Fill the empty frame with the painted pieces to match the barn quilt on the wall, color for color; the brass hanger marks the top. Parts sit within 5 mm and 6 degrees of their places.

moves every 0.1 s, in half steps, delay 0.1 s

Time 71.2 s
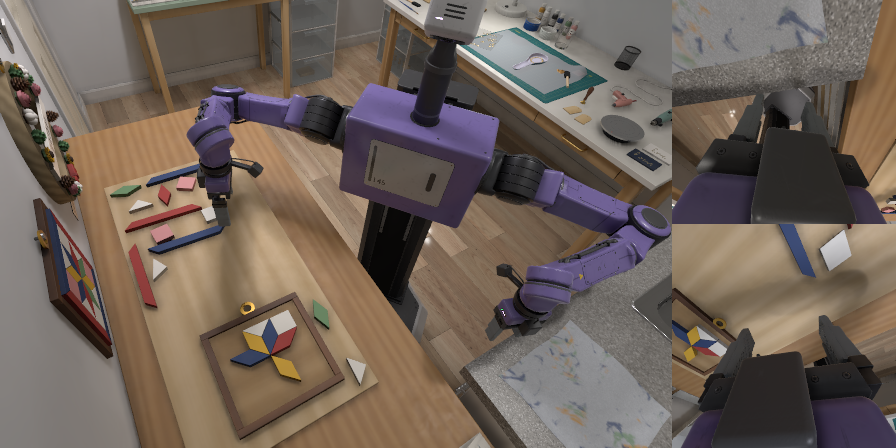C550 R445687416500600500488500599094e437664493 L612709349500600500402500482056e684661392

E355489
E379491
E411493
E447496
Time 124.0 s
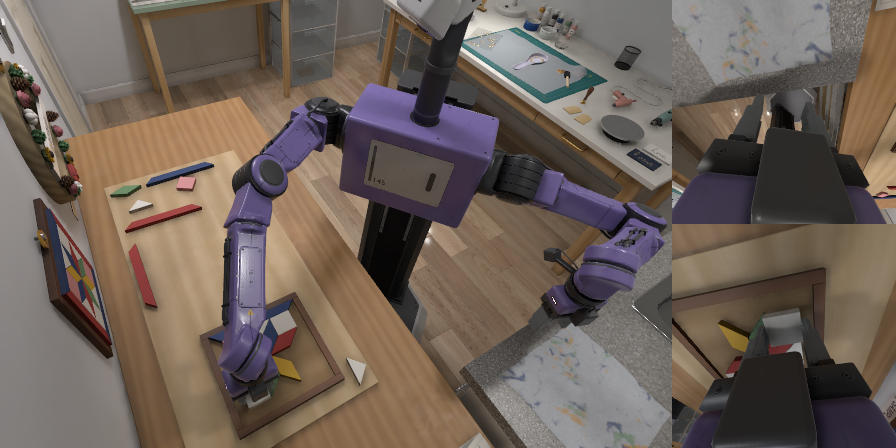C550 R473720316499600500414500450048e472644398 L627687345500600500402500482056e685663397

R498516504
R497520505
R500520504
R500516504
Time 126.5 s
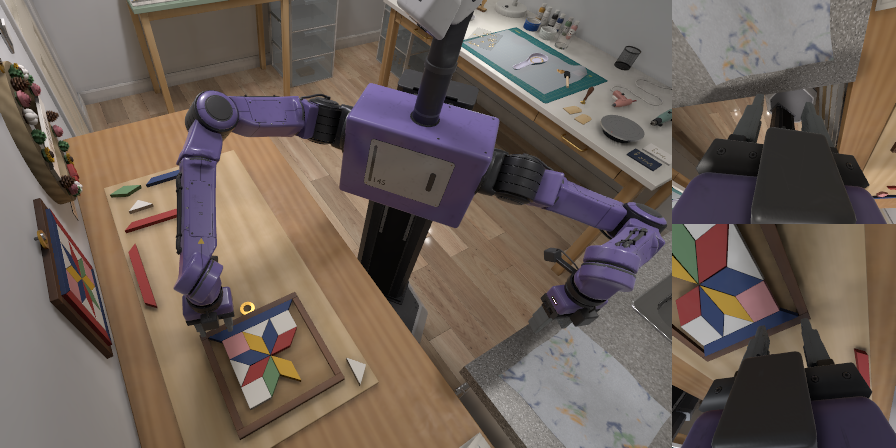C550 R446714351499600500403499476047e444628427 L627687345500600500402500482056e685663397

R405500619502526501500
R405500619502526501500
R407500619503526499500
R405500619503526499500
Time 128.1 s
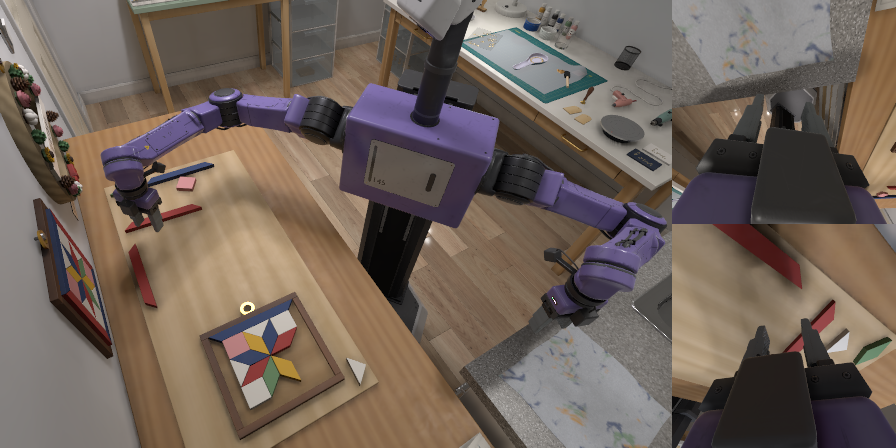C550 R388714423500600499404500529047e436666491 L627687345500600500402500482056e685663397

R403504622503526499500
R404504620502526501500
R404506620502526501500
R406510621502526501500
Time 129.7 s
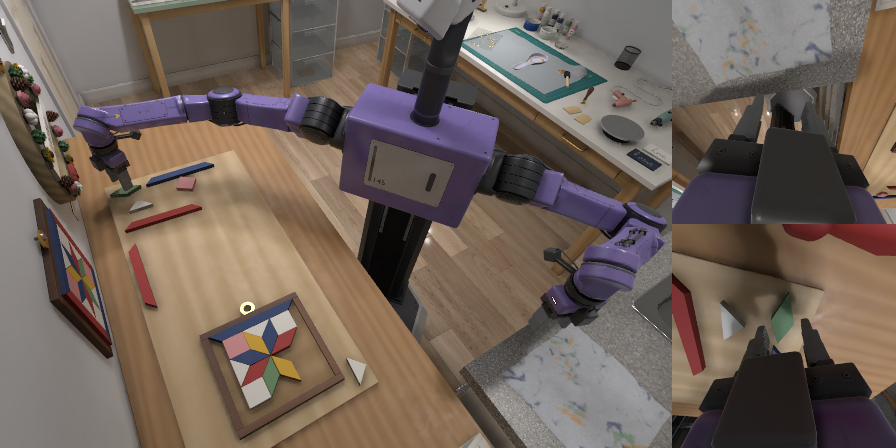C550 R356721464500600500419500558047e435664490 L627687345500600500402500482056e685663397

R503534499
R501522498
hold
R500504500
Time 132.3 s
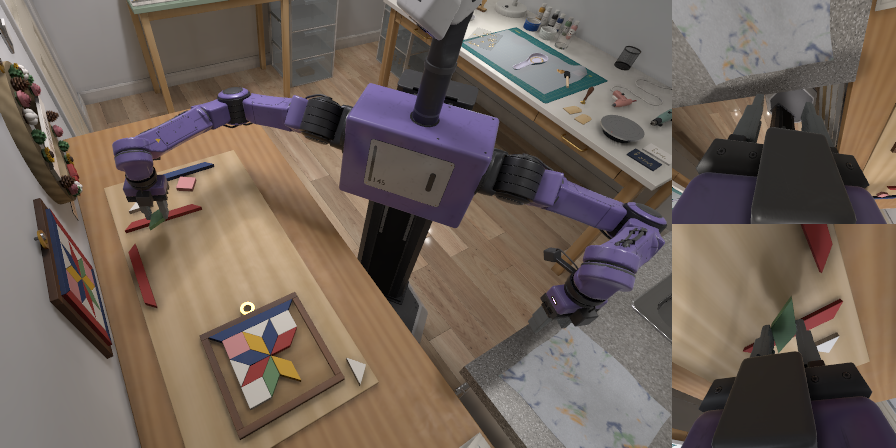C550 R394714428499600501402499482033e440669498 L627687345500600500402500482056e685663397

R599500410498444499500
R598500412498446499500
R598500412499446497500
R598500412499446497500
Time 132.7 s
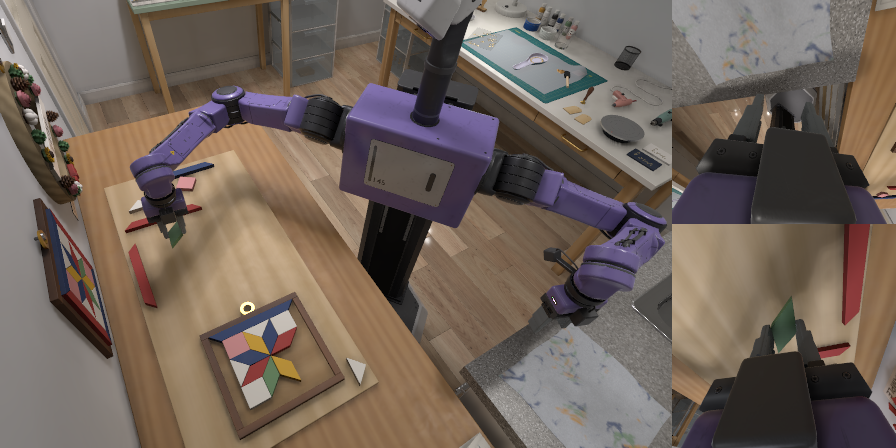C550 R409714414499600500411499454033e438666494 L627687345500600500402500482056e685663397

R598500412499446497500
R598500412498446499500
R598500412498446499500
R598502412498446499500
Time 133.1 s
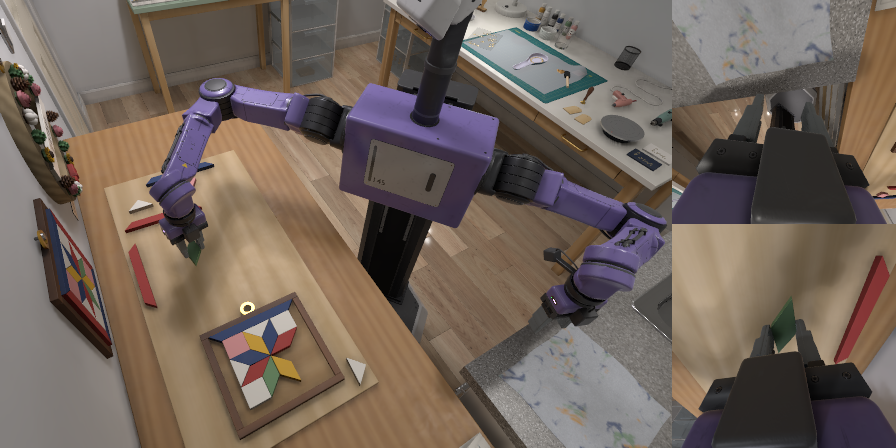C550 R424714400499600500428500431033e433656485 L627687345500600500402500482056e685663397

R598502412499446497500
R598502412499446497500
R599500410499446497500
R599500410498446499500
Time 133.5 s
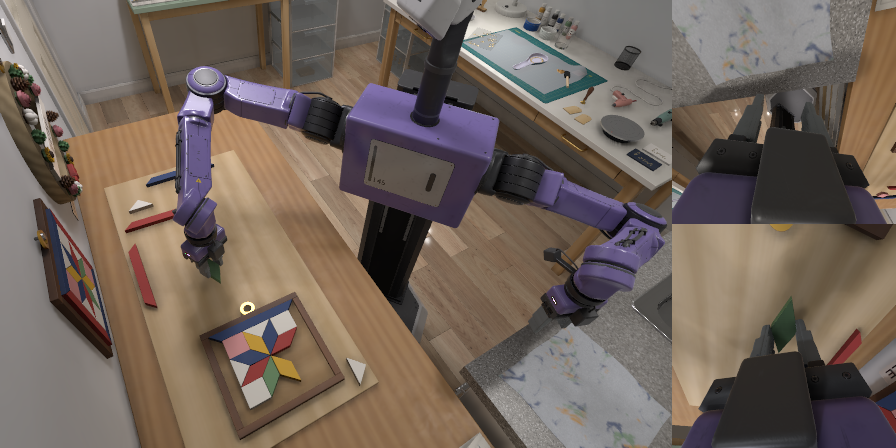C550 R439714387499600501451500413033e431640470 L627687345500600500402500482056e685663397

R599500410498446499500
R601502411498446499500
R599502410499446497500
R599502410499446497500
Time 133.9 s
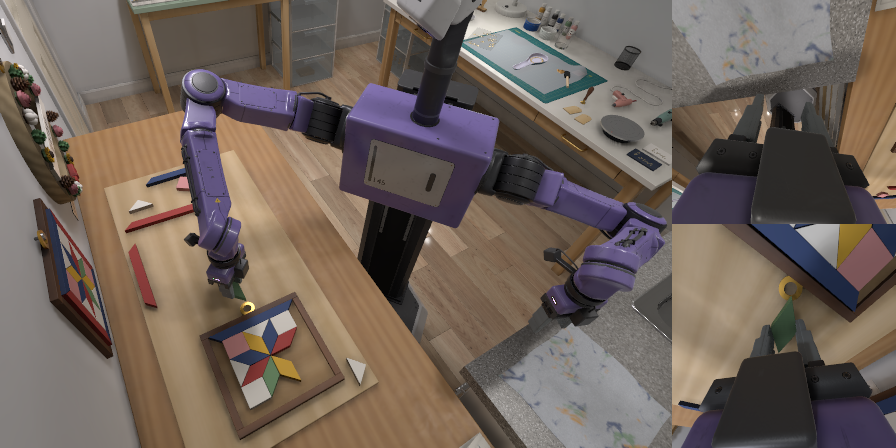C550 R454714373499600500478500403033e433631451 L627687345500600500402500482056e685663397

R599502410499446497500
R599504410498446499500
R599504410498446499500
R599506410498446499500
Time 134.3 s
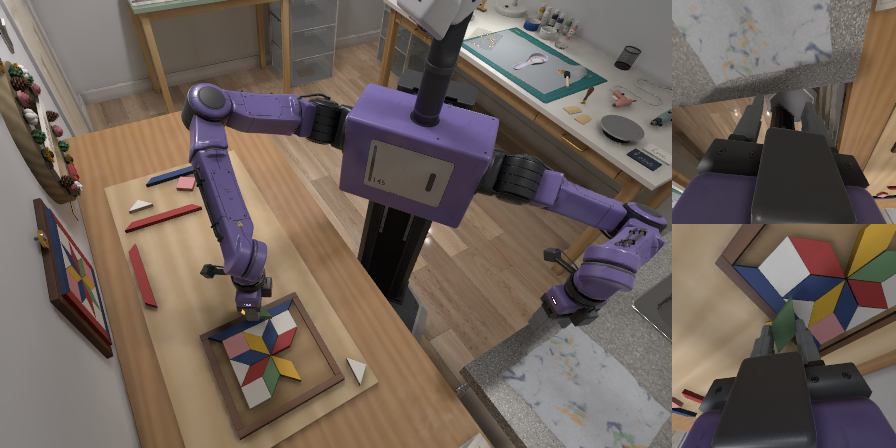C550 R469715360499600501506501400033e440629434 L627687345500600500402500482056e685663397

R598510412498446499500
R595516413498446499500
R583524425498450499500
R565528438498456499500
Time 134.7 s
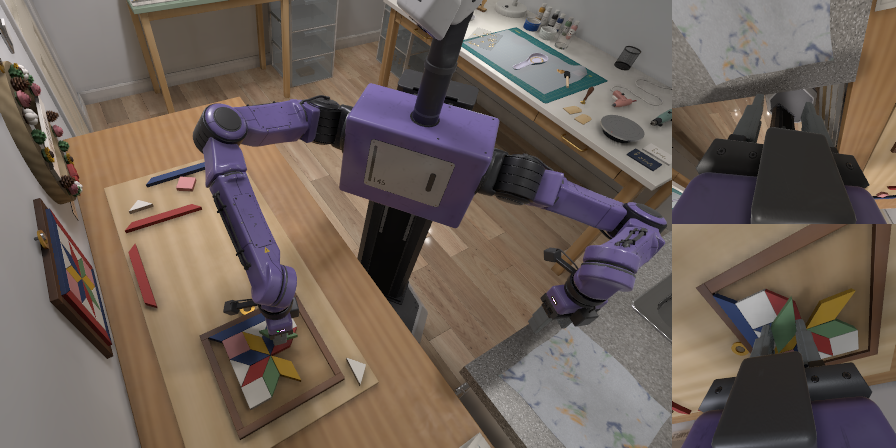C550 R484716346499600500535501406033e449630418 L627687345500600500402500482056e685663397

R541524460498468499500
hold
hold
hold
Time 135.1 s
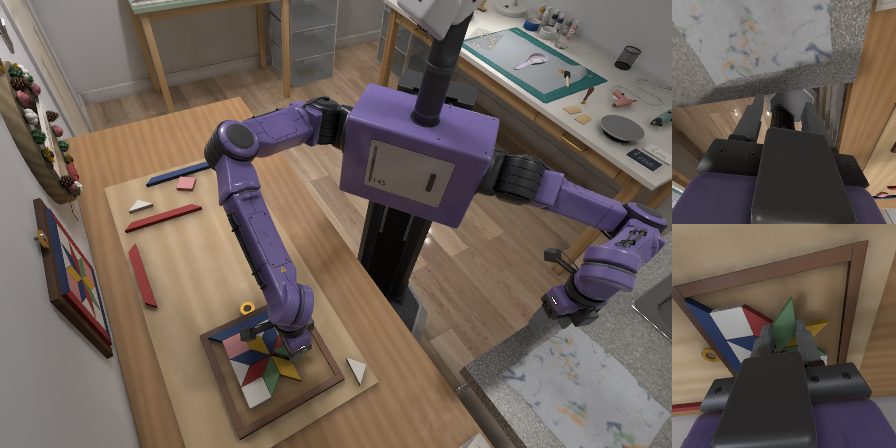C550 R491720340500600500550500413033e456633410 L627687345500600500402500482056e685663397

hold
hold
R501508498
R498516499
R496520498
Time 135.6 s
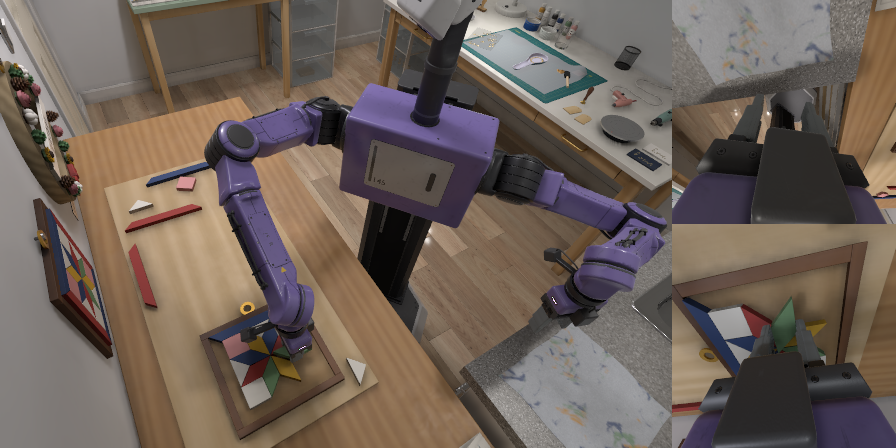C550 R491720340500600500550500414033e457633410 L627687345500600500402500482056e685663397

R492520498
R494514499
R496510500
hold
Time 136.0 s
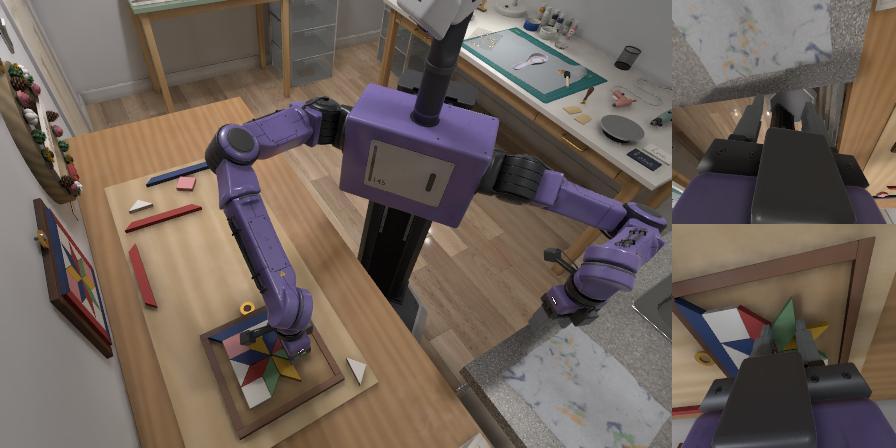C550 R490723339500600500550500414033e457635409 L627687345500600500402500482056e685663397

hold
hold
R500500500500500500510
R500500500500500500507
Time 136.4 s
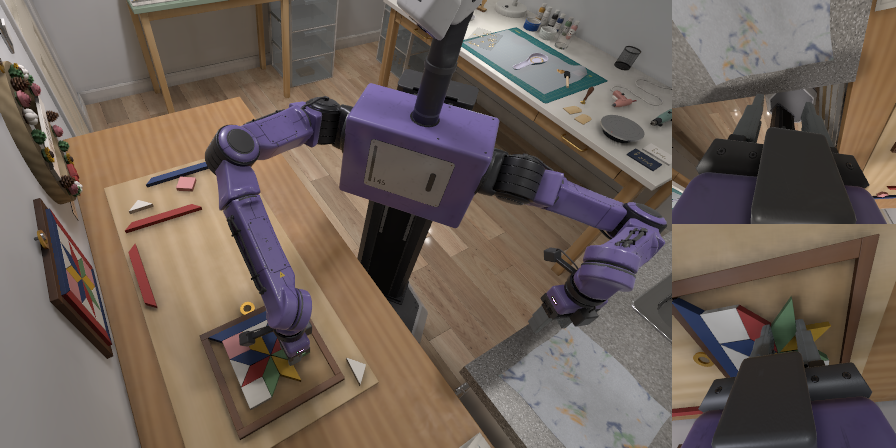C550 R490724339500600500550500414033e457635409 L627687345500600500402500482056e685663397

hold
hold
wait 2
R500480500
R496462505500500500496
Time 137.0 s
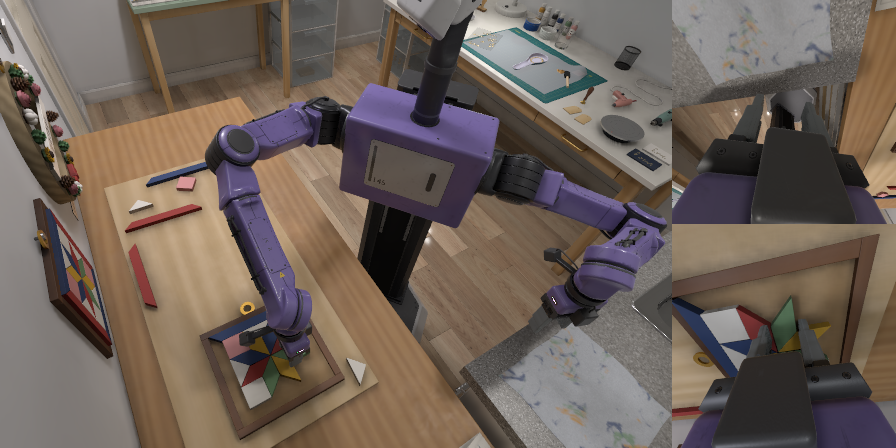C550 R490724339500600500550500414040e457635409 L627687345500600500402500482056e685663397

R480450519
R459454543
R432466567
R413476589
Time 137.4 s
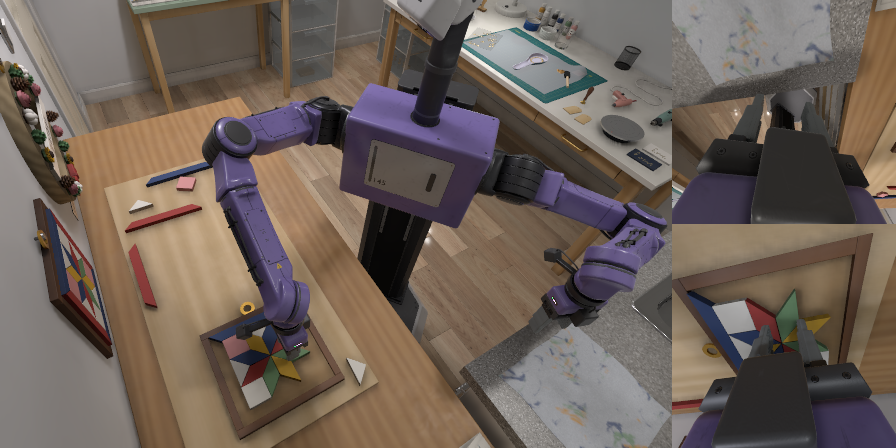C550 R488718341500600500550500414036e454632412 L627687345500600500402500482056e685663397

R400486601500502500500
R395492607
R394496609
R394498609
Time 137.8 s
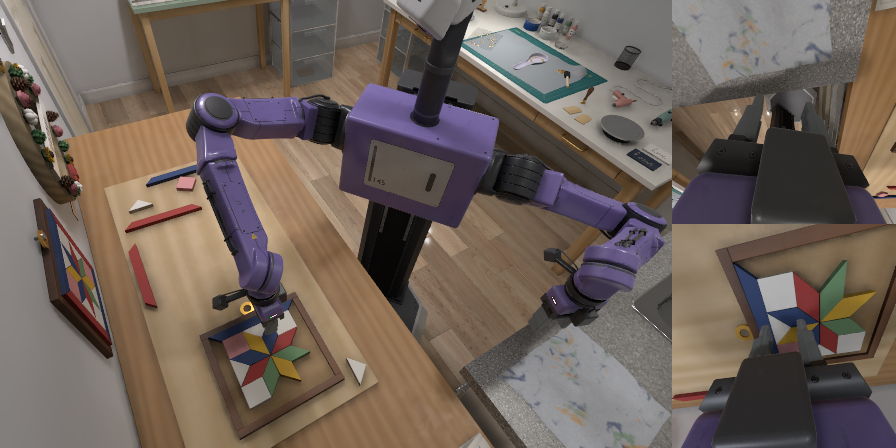C550 R473714355500600499550499413036e443629428 L627687345500600500402500482056e685663397

R394500609
R394500609503502499500
R394500609
R394500609
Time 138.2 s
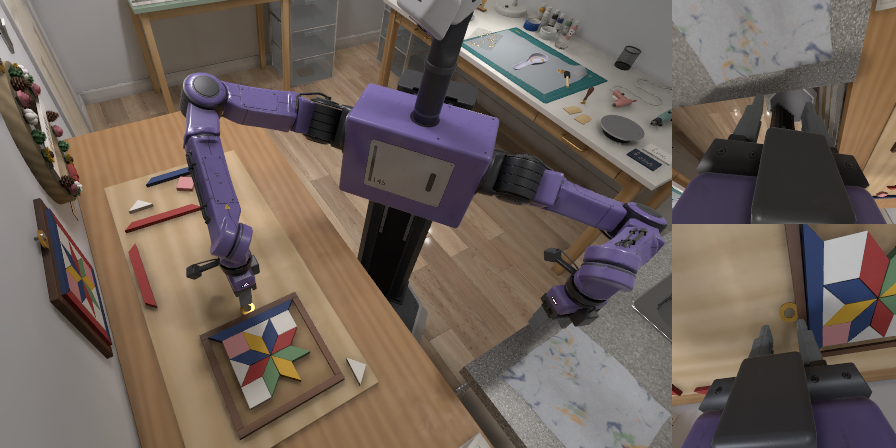C550 R457714372500600499550499413036e434630448 L627687345500600500402500482056e685663397

R394502609
R394502609
R394504609502502501500
R398504606e520654625
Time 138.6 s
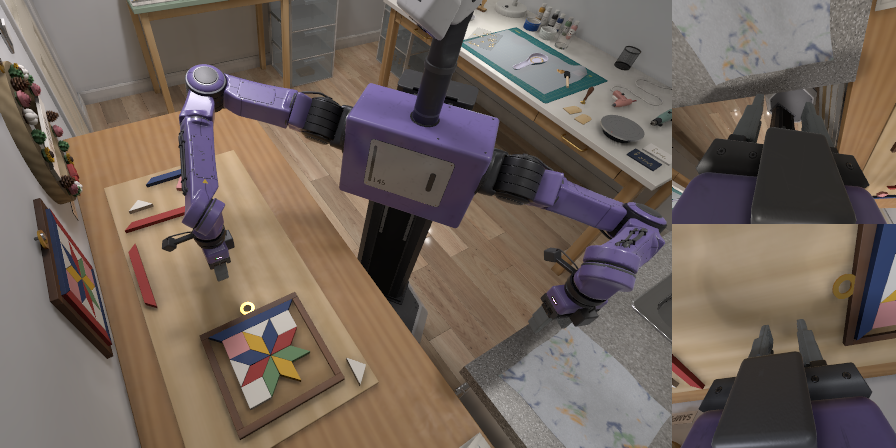C550 R440714389500600499549499413036e431639471 L627687345500600500402500482056e685663397

R400506607e535654608
R397506608e544630588
R395506612
R393506613
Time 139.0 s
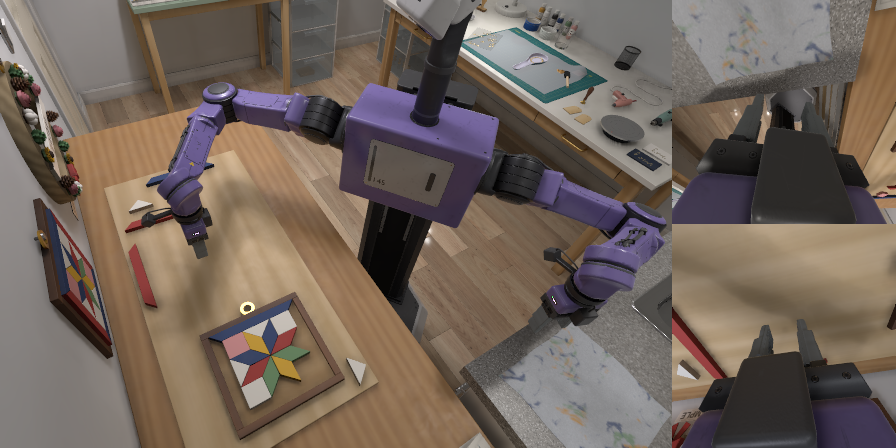C550 R425714405501600498549498413036e435663489 L627687345500600500402500482056e685663397

R392506614504502502500
R390508613
R391510612
R394514609504502502500
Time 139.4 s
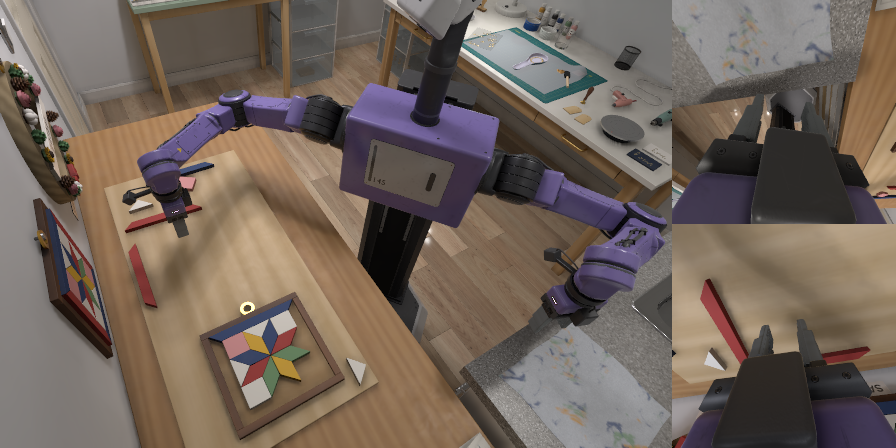C550 R408715421500600498548498412036e442671498 L627687345500600500402500482056e685663397

R409522596
R427528578502502501500
R452524550
R474516527
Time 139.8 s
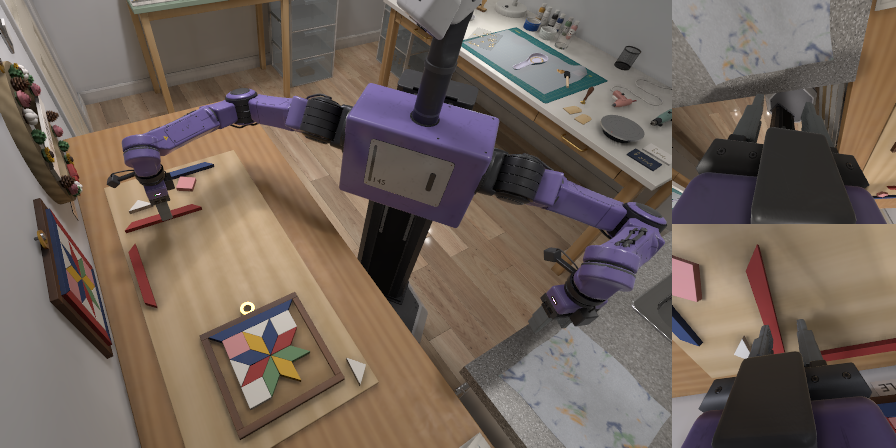C550 R394718436500600499548499412036e445673503 L627687345500600500402500482056e685663397

hold
hold
hold
hold
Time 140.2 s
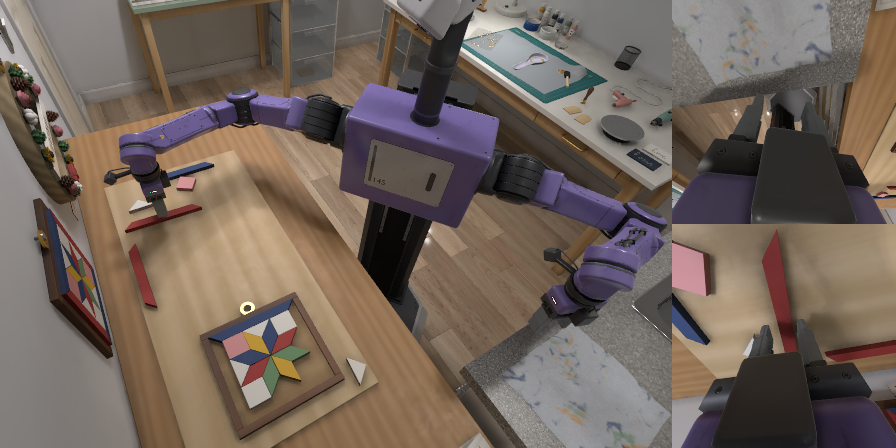C550 R391720440500600499547499412036e445673503 L627687345500600500402500482056e685663397

R498516499
R499530497
R501538498
R501534498
R500524500
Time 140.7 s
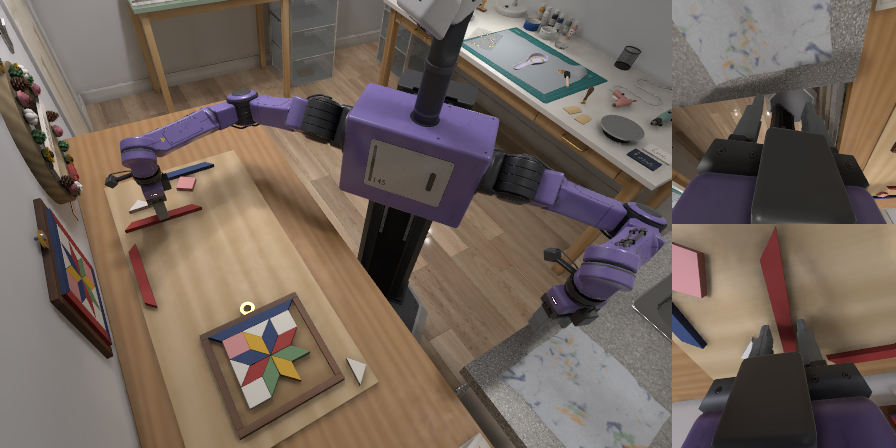C550 R391723440500600499547499412036e445674503 L627687345500600500402500482056e685663397

hold
hold
R500500500500500500464
hold
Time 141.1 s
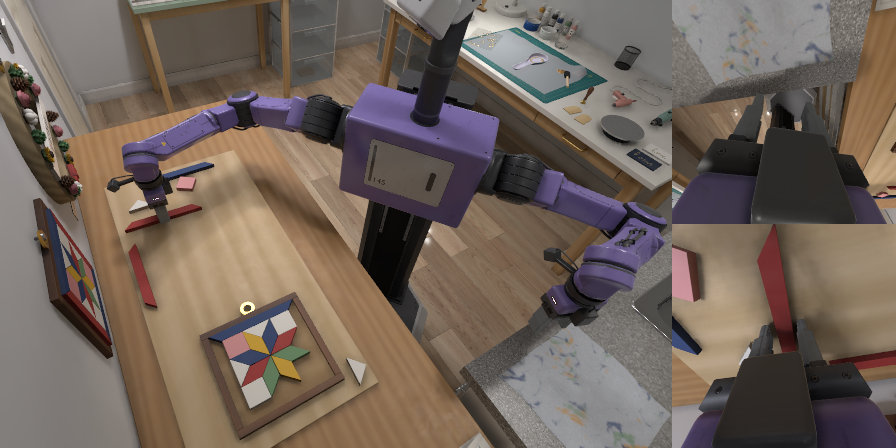C550 R390726440500600499547499412036e446675503 L627687345500600500402500482056e685663397

hold
hold
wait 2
R501480498
R503462495500504500500
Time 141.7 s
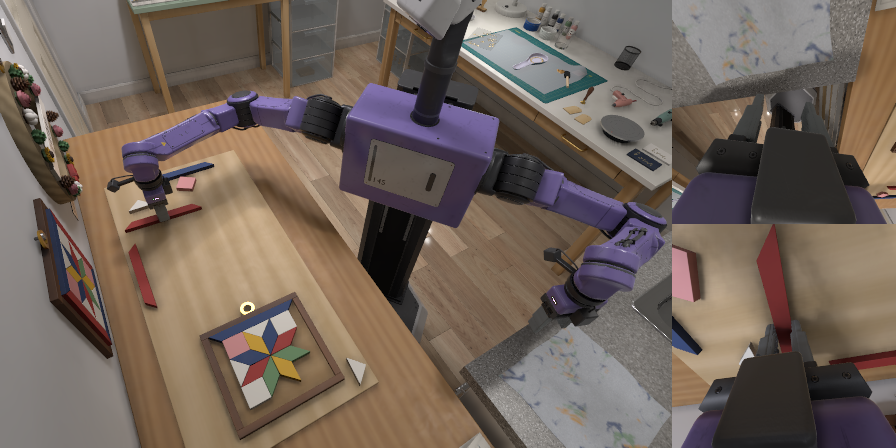C550 R390726440500600500547500412022e446675503 L627687345500600500402500482056e685663397

R515444474500516500500
R531442450500530500500
R549450417500540500500
R564464391500544500500
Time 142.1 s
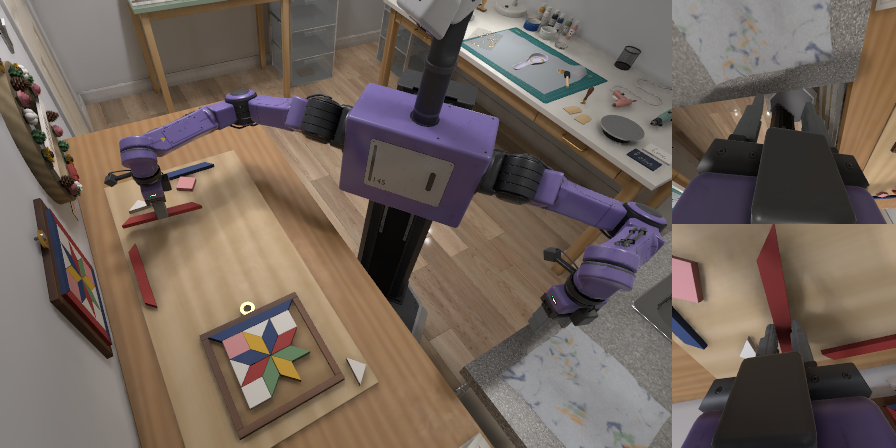C550 R393718435500600499539500408022e444673502 L627687345500600500402500482056e685663397

R573478375500546500500
R577488368500548500500
R577492368500548500500
R577494368498548499500e450392418
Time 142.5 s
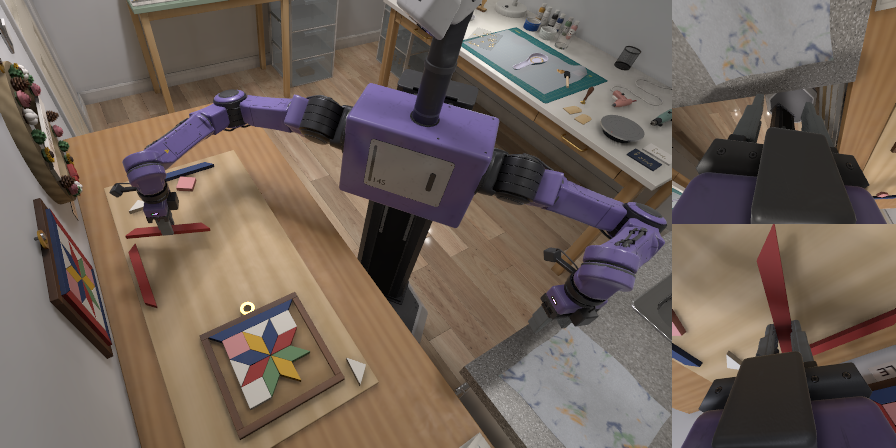C550 R404715416499600500515501401022e439669494 L627687345500600500402500482056e685663397

R576496370498548499500e457348406
R576498370498550499500e471334386
R579500369496550498500e486358369
R583502365496550498500
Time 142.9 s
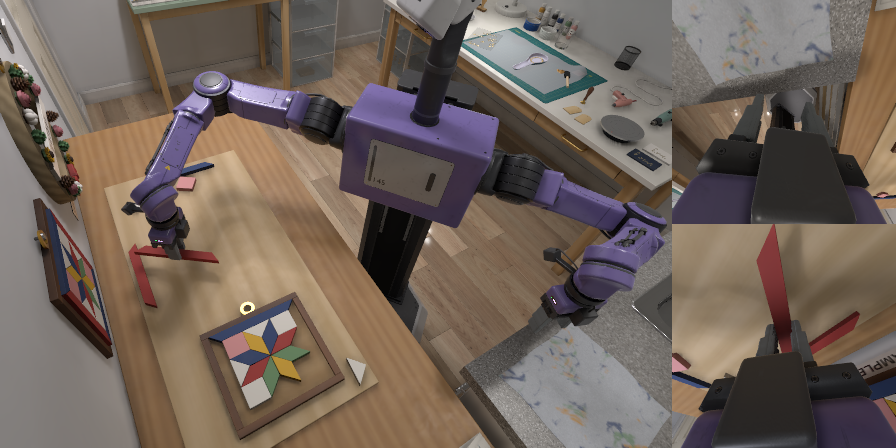C550 R415714397499600501489501401022e431649480 L627687345500600500402500482056e685663397

R584502363496548498500
R585502361496548498500
R585502361496548498500
R582504362496548498500
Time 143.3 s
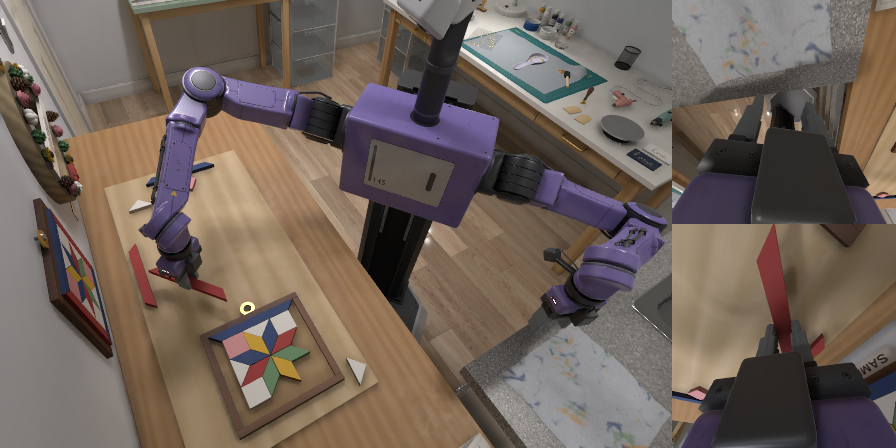C550 R427714376499600501464501407022e432634458 L627687345500600500402500482056e685662397

R581504364496548498500
R580504366498548499500
R580506366498548499500
R580508366497548501500
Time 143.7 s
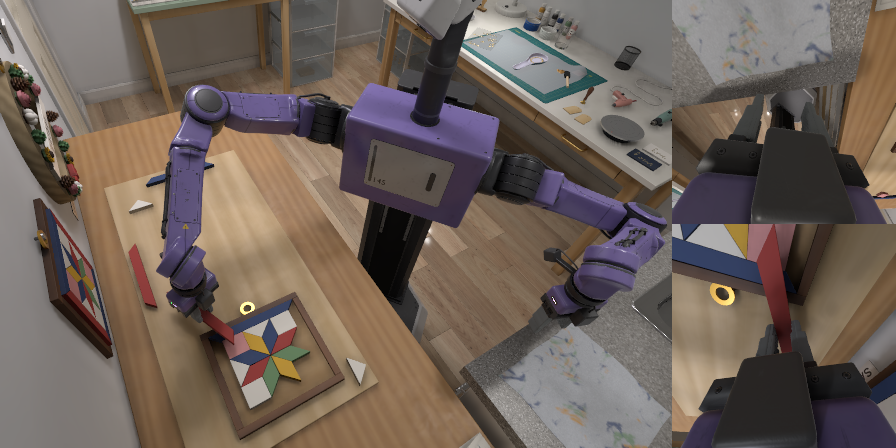C550 R439714355499600501441501419022e438631436 L627687345500600500402500482056e685663397

R581512364497548501500
R579516367497548501500
R571524385498544499500
R558530408496540498500
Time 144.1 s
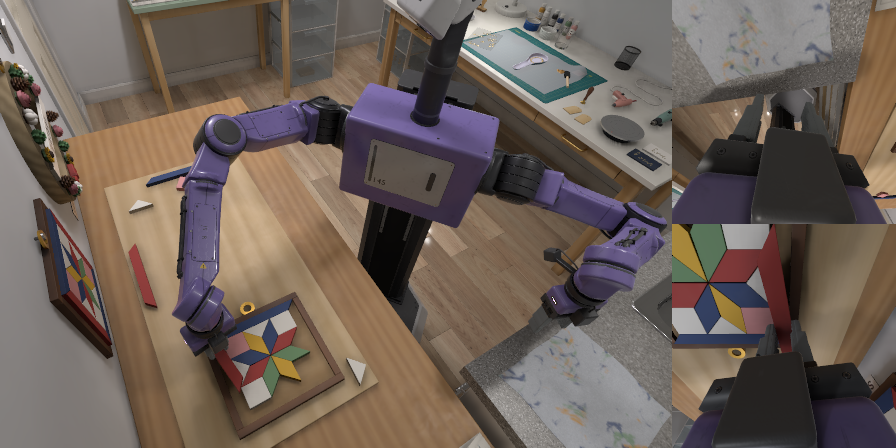C550 R451716335499600501422500437022e449635416 L627687345500600500402500482056e685662397

R535524441496528498500
R517514468
hold
hold
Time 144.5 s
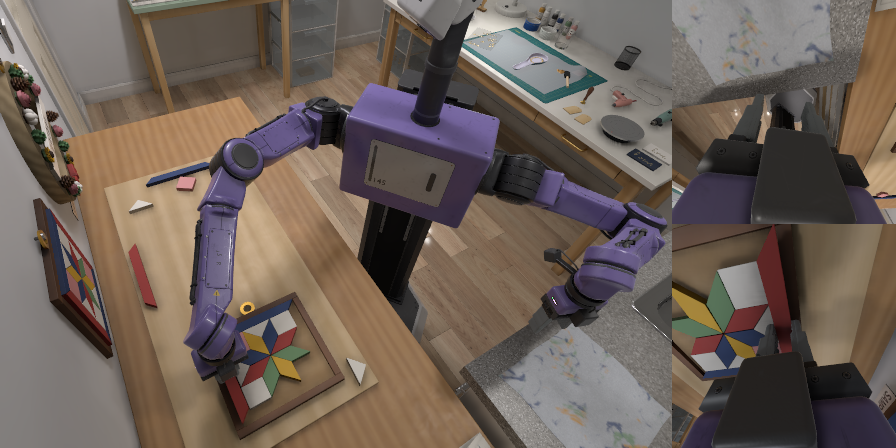C550 R457720325500600500414500449022e458641406 L627687345500600500402500482056e685663397

hold
hold
R501508498
R501514498
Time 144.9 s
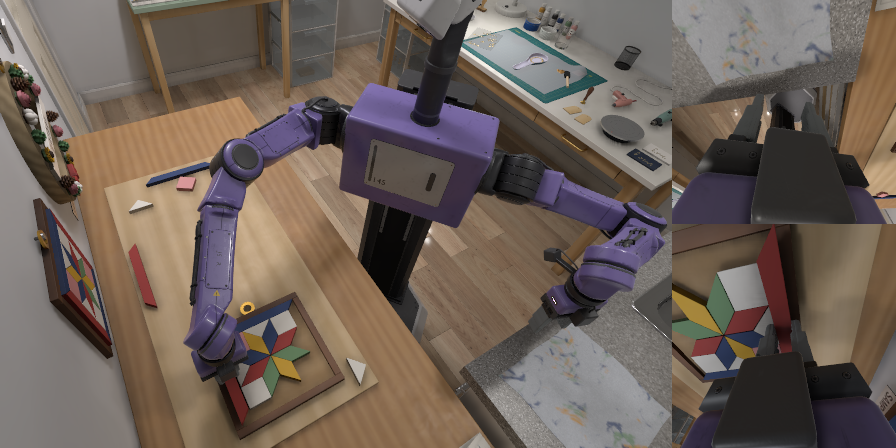C550 R457720325500600500414500449022e459641406 L627687345500600500402500482056e685663397

R502516501
R503514504
R505510504
hold
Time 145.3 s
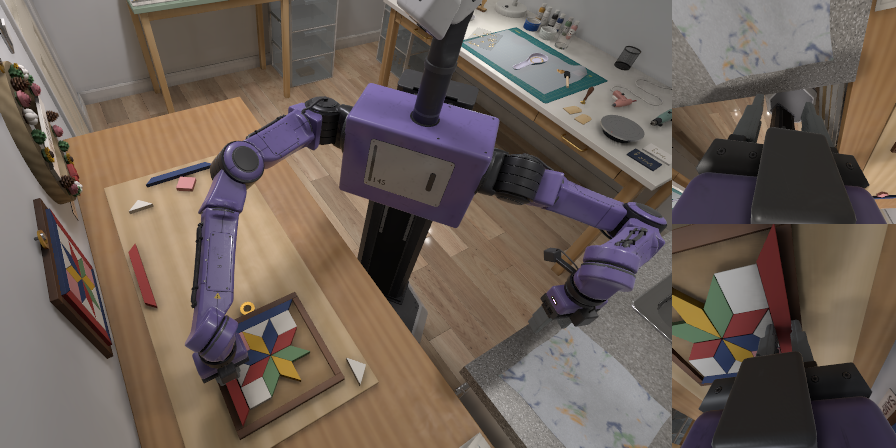C550 R457722325500600500414500449022e459642405 L627687345500600500402500482056e685663397

R501506503
R500508500
hold
R500504500
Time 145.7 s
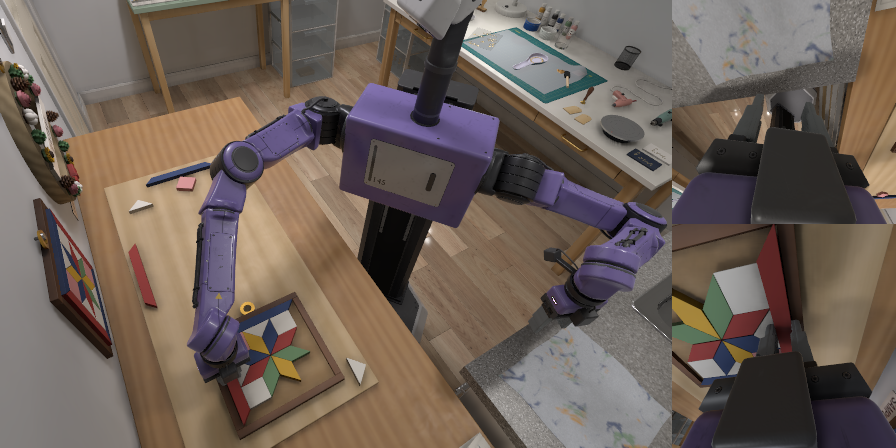C550 R458723326500600500414500449022e458643406 L627687345500600500402500482056e685663397

hold
hold
hold
R500500500500500500510
R500500500500500500507
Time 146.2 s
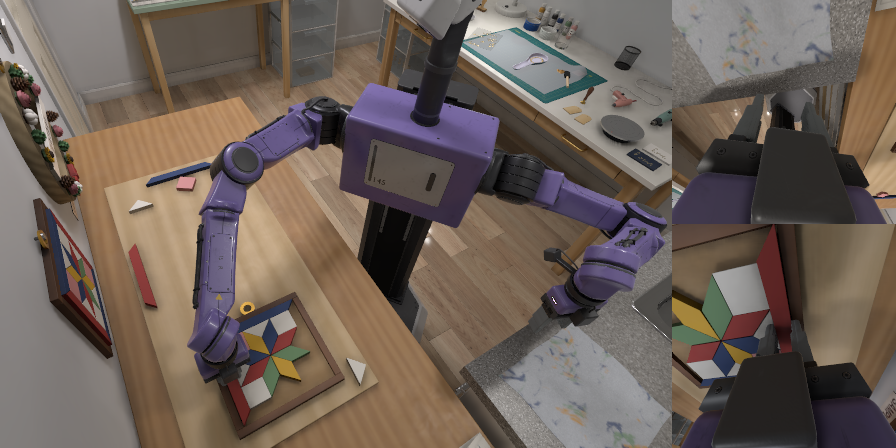C550 R458724326500600500414500449022e458643406 L627687345500600500402500482056e685663397

hold
hold
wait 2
R500480500
R497462505500502500518
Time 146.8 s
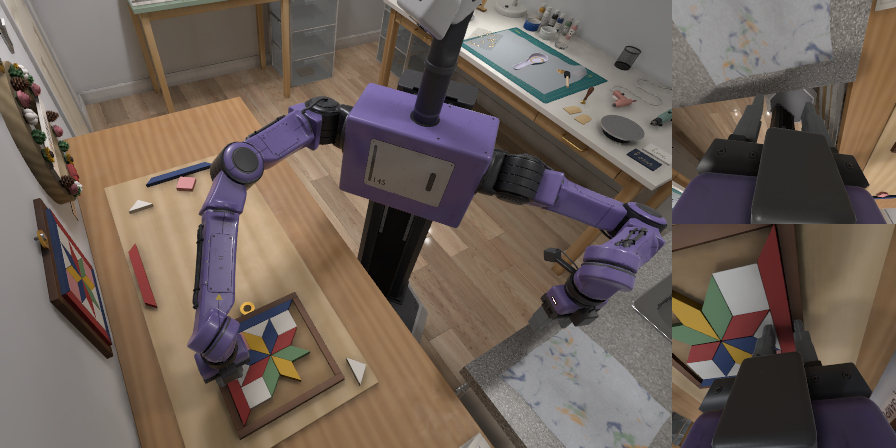C550 R458724326500600500414500449029e459643406 L627687345500600500402500482056e685663397

R484450523500514500500
R466454548500526500500
R445464578500536500500
R427476600500540500500
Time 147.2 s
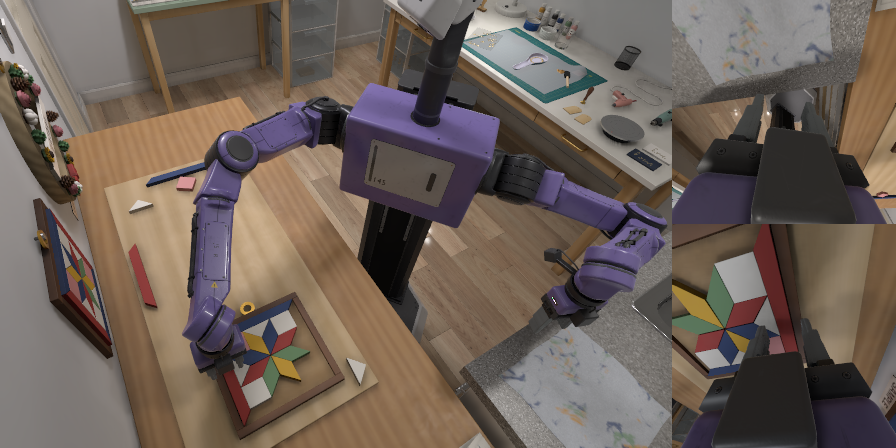C550 R455717329500600500410500456047e456639409 L627687345500600500402500482056e685663397

R418486616500542500500
R417492622503542499500
R416496624503542499500
R416498624503542499500
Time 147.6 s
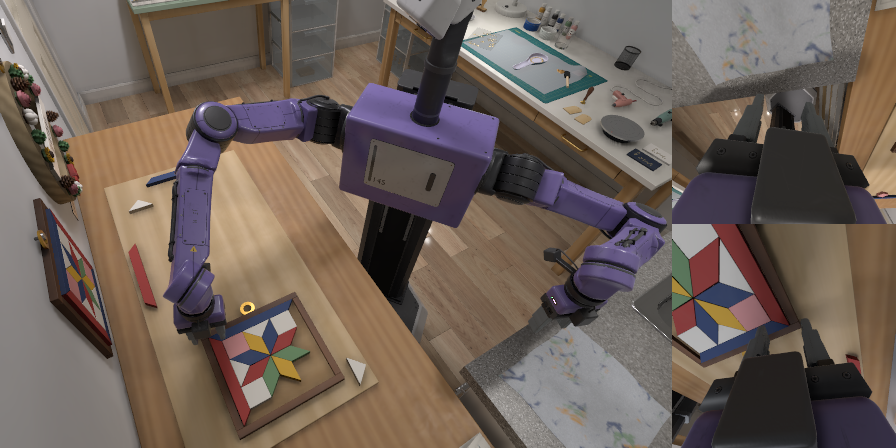C550 R443714346500600499403499477047e444633424 L627687345500600500402500482056e685663397

R414500623502542501500
R413500625502542501500
R413500625502542501500
R413500625501542498500
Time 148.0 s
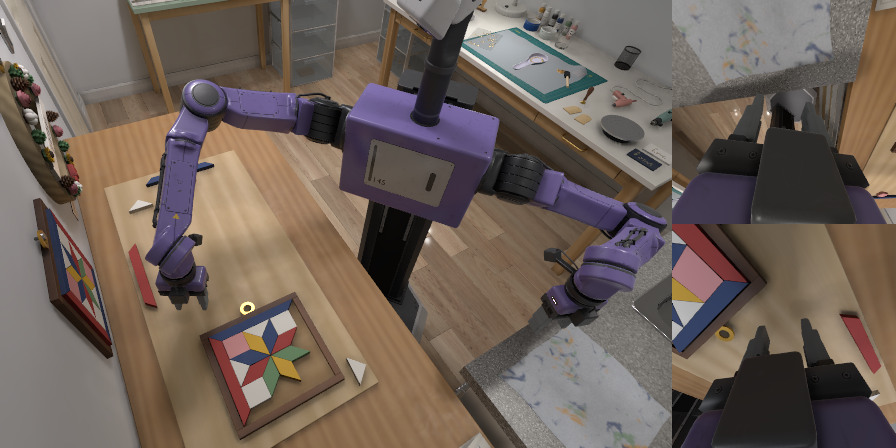C550 R429714365499600500400499499047e435632442 L627687345500600500402500482056e685663397

R413500625501542498500
R414502623501542498500
R413502625502544501500
R413502625502544501500
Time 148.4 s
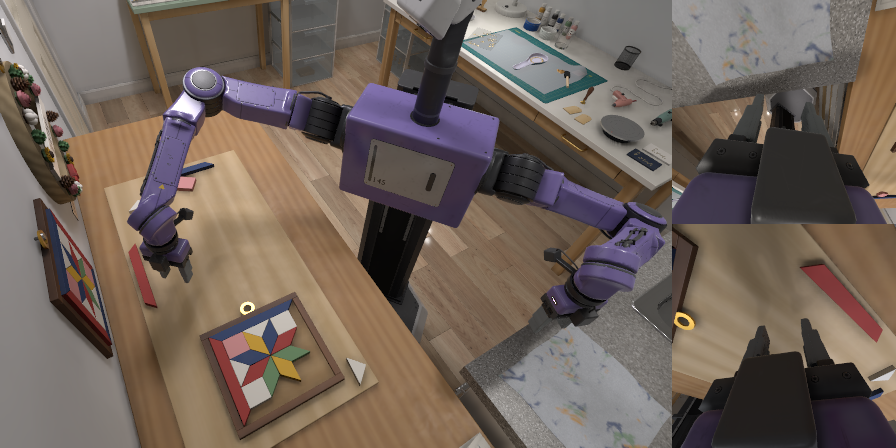C550 R416714384500600499402500521047e431636462 L627687345500600500402500482056e685663397

R413502625502544501500
R416502624502542501500
R417504622503542499500
R417506622503542499500
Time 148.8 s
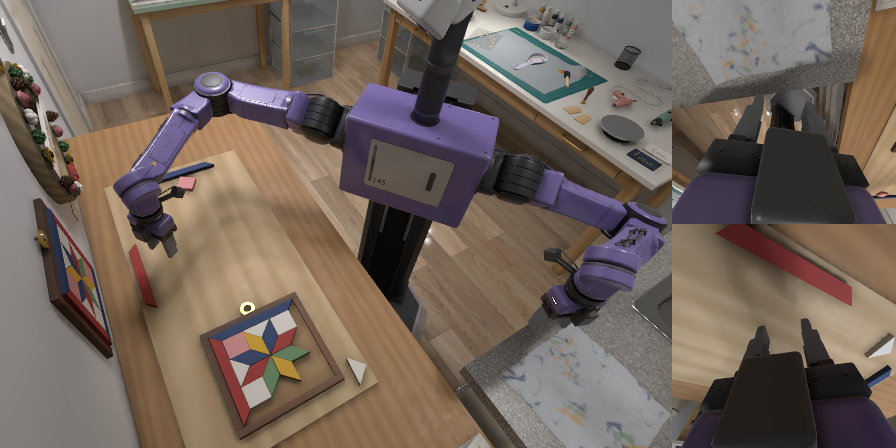C550 R403714403500600499410500543047e431649481 L627687345500600500402500482056e685663397

R416506624503542499500
R412506627504544500500
R412506628504544500500
R412508628504544502500
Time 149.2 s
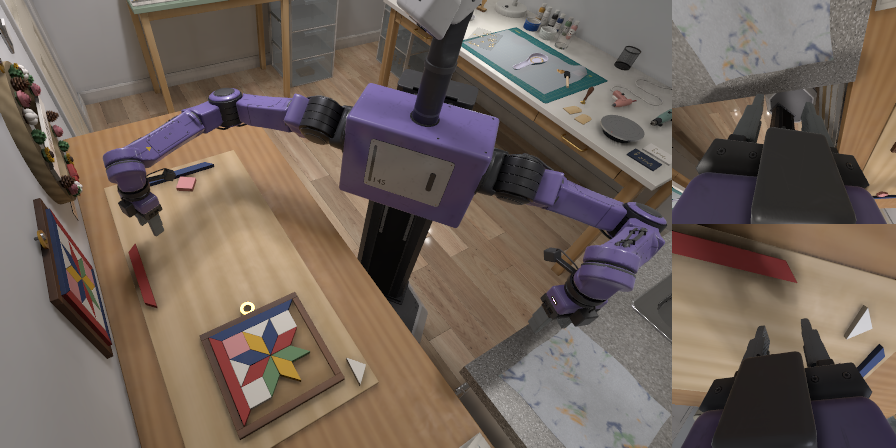C550 R390714422500600499422501562047e436666491 L627687345500600500402500482056e685663397

R412512627502544501500
R416516624502542501500
R426522608502540501500
R440528589503536499500
